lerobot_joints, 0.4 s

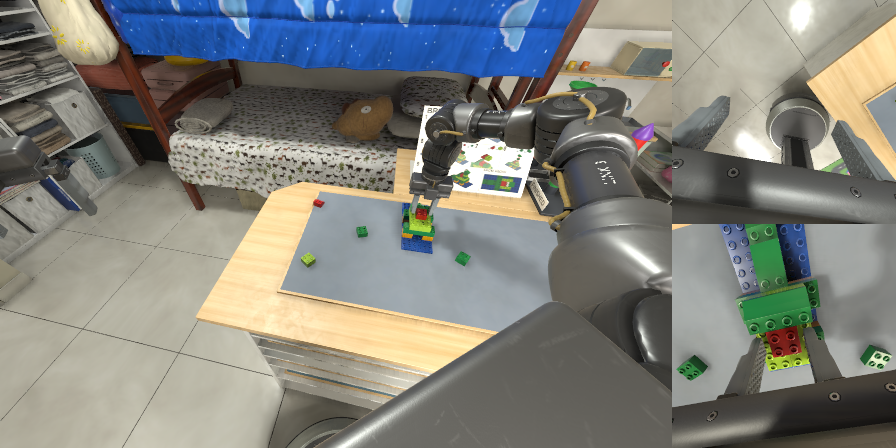R joints 99 54 -120 73 -69 11 -33, 539 -538 101, 0 0 -100, -60 -80 0, 41. L joints 130 20 -129 79 -74 41 142, 592 258 360, 0 0 -100, 0 -100 0, 110. Torso joints 732. Base. Head -26 46. Camera 123 -36 649, 63 -30 -72, -44 -90 0
{"right_j1.pos": 99.0, "right_j2.pos": 54.3, "right_j3.pos": -120.2, "right_j4.pos": 73.2, "right_j5.pos": -69.4, "right_j6.pos": 11.2, "right_j7.pos": -33.4, "right_grip.pos": 38, "left_j1.pos": 129.6, "left_j2.pos": 19.6, "left_j3.pos": -129.4, "left_j4.pos": 79.1, "left_j5.pos": -74.4, "left_j6.pos": 40.6, "left_j7.pos": 142.0, "left_grip.pos": 100, "t1.pos": 731.9, "forward.pos": 0.0, "left.pos": 0.0, "turn_left.pos": 0.0, "pan.pos": -25.8, "tilt.pos": 45.9}

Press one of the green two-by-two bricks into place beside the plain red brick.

{"right_j1.pos": 100.0, "right_j2.pos": 47.6, "right_j3.pos": -117.9, "right_j4.pos": 76.4, "right_j5.pos": -71.6, "right_j6.pos": 11.2, "right_j7.pos": -32.4, "right_grip.pos": 42, "left_j1.pos": 129.5, "left_j2.pos": 19.5, "left_j3.pos": -129.4, "left_j4.pos": 78.9, "left_j5.pos": -74.4, "left_j6.pos": 40.7, "left_j7.pos": 141.9, "left_grip.pos": 100, "t1.pos": 732.2, "forward.pos": 0.0, "left.pos": 0.0, "turn_left.pos": 0.0, "pan.pos": -25.8, "tilt.pos": 45.9}
